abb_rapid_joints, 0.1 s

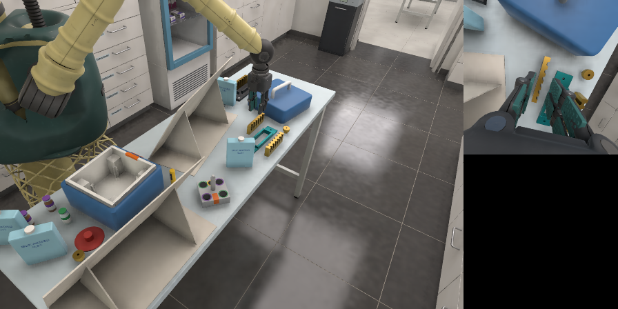R joints 142 -4 -3 92 8 -48 131, 818 -203 923, 4 2 -100, 70 -71 2, 30. Torso joints 499. Base. Camera 480 -1199 1589, 18 73 -67, 98 -20 4
MoveAbsJ [142.2,-4.2,-2.6,92.3,7.7,-47.9,131.1], vmax, fine, tool0;
g_MoveTo 30.0;
Set_torso [498.9];
Set_base [0.0,0.0,0.0];

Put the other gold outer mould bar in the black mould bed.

MoveAbsJ [140.5,-4.0,-2.6,91.6,7.0,-48.9,131.7], vmax, fine, tool0;
Set_base [0.2,0.0,0.0];
